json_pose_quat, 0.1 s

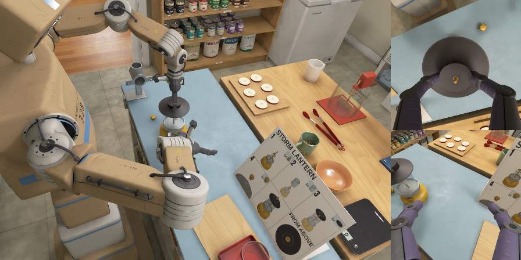R 451 -171 259, 66 38 -64, 50 -86 0, 118, tips 0 -68 146, 0 67 146. L 471 99 216, 0 0 -100, 36 93 0, 48, tips 0 32 146, 0 -32 146. Base. Camera 100 -731 1059, 34 58 -74, 90 -43 8
{"right": {"position": [0.451, -0.171, 0.259], "rotation": [0.109, -0.876, -0.236, -0.407], "gripper": 0.118, "thumb": [0.000, -0.068, 0.146], "index": [0.000, 0.067, 0.146]}, "left": {"position": [0.471, 0.099, 0.216], "rotation": [0.001, -0.182, -0.983, 0.000], "gripper": 0.048, "thumb": [0.000, 0.032, 0.146], "index": [0.000, -0.032, 0.146]}, "base": [0.000, 0.000, 0.000]}

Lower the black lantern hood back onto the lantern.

{"right": {"position": [0.451, -0.172, 0.258], "gripper": 0.119, "index": [0.000, 0.068, 0.147]}, "left": {"position": [0.471, 0.099, 0.215], "gripper": 0.033, "thumb": [0.000, 0.030, 0.145], "index": [0.000, -0.029, 0.146]}}
